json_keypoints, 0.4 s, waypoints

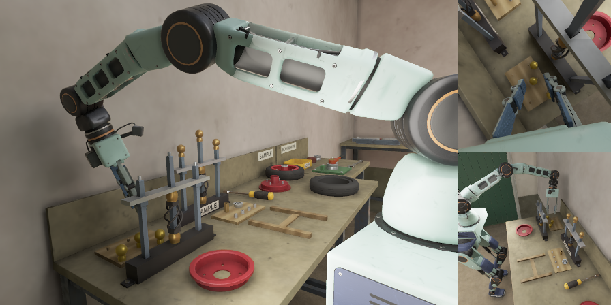R 639 147 137, -7 -35 -94, -99 15 1, 46. Base. Camera -63 459 369, 73 -67 -15, -68 -74 -3
{"arm": {"points": [647.4, 188.8, 249.4, 671.8, 142.4, 136.6, 606.9, 152.3, 137.5]}, "base": [0.0, 0.0, 0.000]}

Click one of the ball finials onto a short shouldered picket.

{"arm": {"points": [660.8, 187.3, 182.6, 683.1, 140.0, 69.9, 619.8, 153.6, 70.3]}}
